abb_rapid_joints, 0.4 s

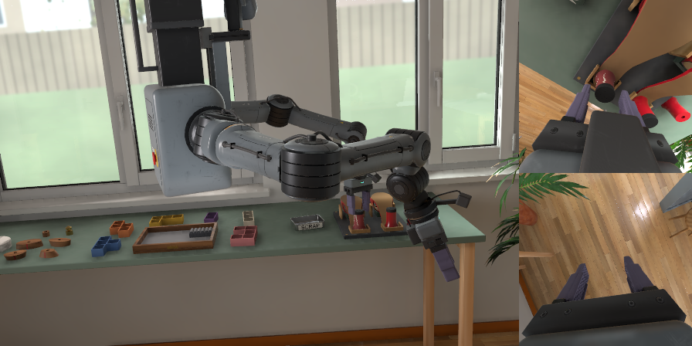R joints 74 81 -78 112 -75 -24 -32, 463 -484 186, 34 -20 -92, -49 -87 0, 65. L joints 89 18 -120 50 -65 19 -134, 633 249 81, 0 0 -100, 99 16 0, 54. Torso joints 496. Base. Camera -173 -1316 655, 26 94 -23, 96 -29 -8
T_ROB_R: MoveAbsJ [73.6,80.9,-77.5,112.4,-75.4,-24.1,-32.3], vmax, fine, tool0;
T_ROB_R: g_MoveTo 65.0;
T_ROB_L: MoveAbsJ [89.4,18.1,-120.5,50.1,-65.1,18.6,-134.4], vmax, fine, tool0;
T_ROB_L: g_MoveTo 54.0;
Set_torso [496.0];
Set_base [0.0,0.0,0.0];

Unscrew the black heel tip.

T_ROB_L: g_MoveTo 22.1;
Set_base [-0.2,0.0,0.0];
